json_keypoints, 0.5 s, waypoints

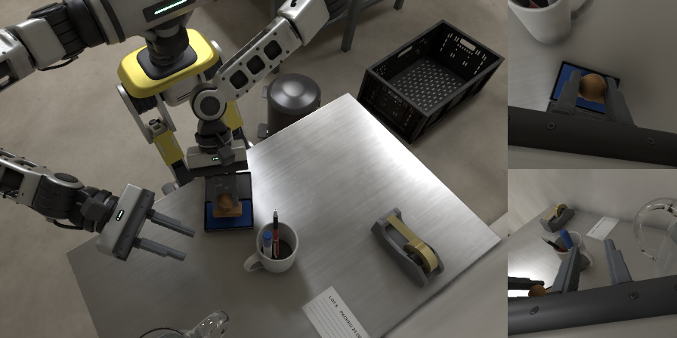R 549 -218 189, 73 61 -31, 64 -77 1, 31. L 478 -107 86, 54 -24 -81, -40 -91 1, 30. Camera 778 -201 759, -43 24 -87, 54 84 -4
{"right": {"points": [461.8, -290.9, 225.9, 533.1, -198.4, 188.5, 565.8, -237.4, 188.8]}, "left": {"points": [414.0, -78.4, 183.4, 468.4, -130.2, 86.5, 488.4, -84.8, 86.3]}}

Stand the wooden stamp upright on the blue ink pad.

{"right": {"points": [461.8, -290.9, 226.1, 533.1, -198.4, 188.6, 565.7, -237.4, 188.9]}, "left": {"points": [414.2, -78.2, 170.4, 474.6, -116.5, 73.5, 482.7, -98.2, 73.4]}}
